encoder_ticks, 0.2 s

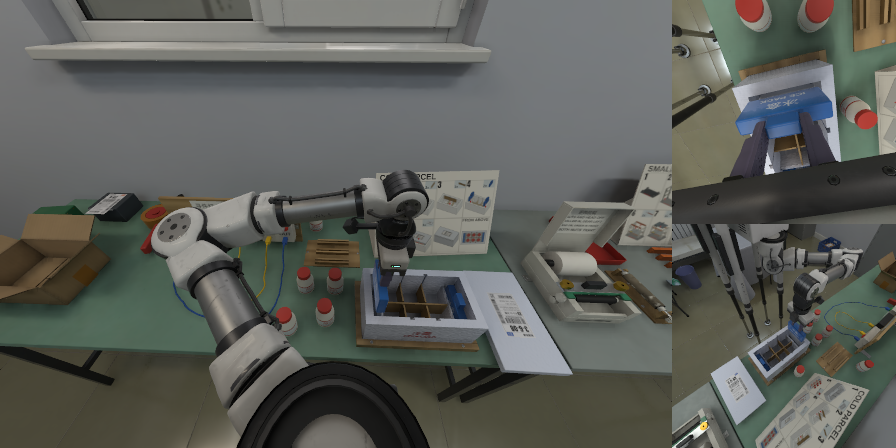R joints -46 93 74 135 -104 -99 3, 544 -121 217, -1 0 -100, 100 -7 -1, 36. Torso joints 666. Base. Camera 252 -2 662, 72 -2 -70, -3 -100 0
1526,3107,2890,3584,866,923,2084,36,666,0,0,2048

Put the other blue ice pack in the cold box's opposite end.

1517,3087,2919,3593,899,936,2090,30,667,0,0,2048
